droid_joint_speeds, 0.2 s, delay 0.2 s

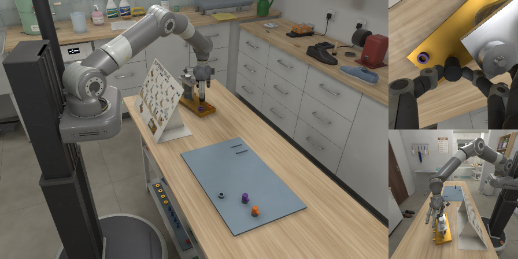R joints -36 64 13 64 -29 60 -42, 576 490 99, 1 4 -100, 25 97 4, 27, tips 0 -27 175, 30 95 176, 0 23 177, -30 98 175. Torso joints 881. Base. Camera 268 -1061 936, 14 81 -57, 99 -17 0

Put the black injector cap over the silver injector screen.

[0.00, 0.00, 0.00, 0.00, 0.00, 0.00, 0.00, 0.92, 0.000, 0.000, 0.000, 0.000, 0.000, 0.000, 0.000, 0.000, 0.000, 0.000, 0.000, 0.000, 0.000, 0.000, 0.000, 0.00]
